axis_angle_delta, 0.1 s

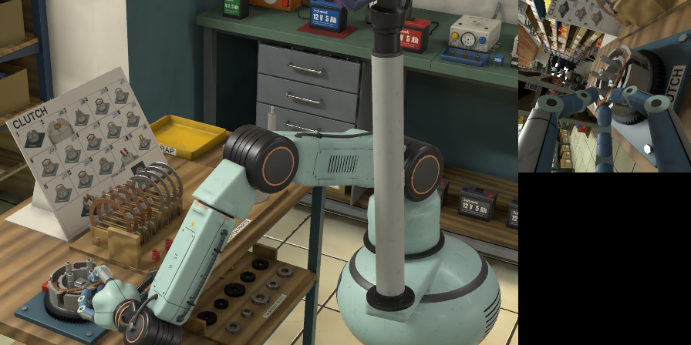R 420 440 92, 86 -46 -21, -17 13 -98, 17, tips 0 -17 147, 14 8 146, -14 8 147. Base. Camera -481 1501 1049, 41 -79 -46, -88 -48 3

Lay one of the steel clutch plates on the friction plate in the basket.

position: 0.0 0.0 0.3; rotation: 0.44 0.88 -0.17 3.0; gripper: 1.7; index: 0.0 0.0 0.0; middle: 0.0 0.0 0.0
base: 0.0 0.0 0.0
